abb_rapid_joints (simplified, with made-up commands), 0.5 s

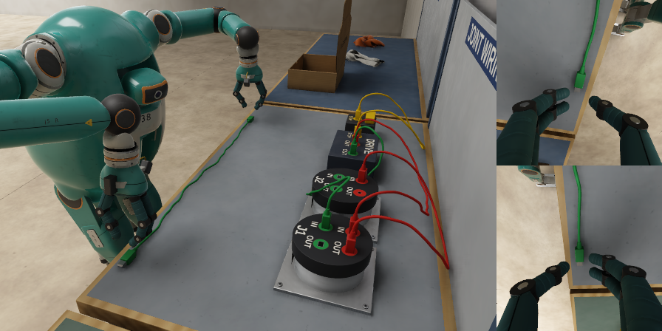R joints 36 93 -32 133 82 -91 52, 308 -383 60, 0 -18 -98, 100 1 -1, 28, tips 0 -23 145, 12 22 147, -12 22 146. L joints 39 87 -31 133 82 -96 64, 314 360 62, -1 16 -99, -99 -16 -2, 28, tips 0 23 146, 12 -22 147, -12 -22 147. Torso joints 476. Base. Camera 719 -854 539, -28 82 -49, 95 32 -1
T_ROB_R: MoveAbsJ [36.1,93.0,-31.6,133.1,81.8,-90.6,51.8], v10, fine, tool0;
T_ROB_R: g_MoveTo 27.9;
T_ROB_R: Set_thumb [0.0,-23.0,145.5];
T_ROB_R: Set_index [11.5,21.9,146.7];
T_ROB_R: Set_middle [-11.5,22.0,146.1];
T_ROB_L: MoveAbsJ [38.6,87.0,-30.6,132.8,81.9,-95.9,64.3], v10, fine, tool0;
T_ROB_L: g_MoveTo 28.0;
T_ROB_L: Set_thumb [0.0,22.9,145.8];
T_ROB_L: Set_index [11.5,-22.1,146.8];
T_ROB_L: Set_middle [-11.5,-22.3,146.7];
Set_torso [475.7];
Set_base [0.0,0.0,0.0];

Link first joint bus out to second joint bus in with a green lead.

T_ROB_R: MoveAbsJ [34.7,91.1,-33.3,132.3,78.4,-89.7,52.4], v40, fine, tool0;
T_ROB_R: g_MoveTo 27.5;
T_ROB_R: Set_index [11.5,22.2,146.7];
T_ROB_R: Set_middle [-11.5,22.1,146.1];
T_ROB_L: MoveAbsJ [38.7,84.5,-32.6,133.5,78.3,-95.7,60.5], v40, fine, tool0;
T_ROB_L: Set_thumb [0.0,22.5,145.2];
T_ROB_L: Set_index [11.5,-22.2,146.9];
T_ROB_L: Set_middle [-11.5,-21.7,146.0];
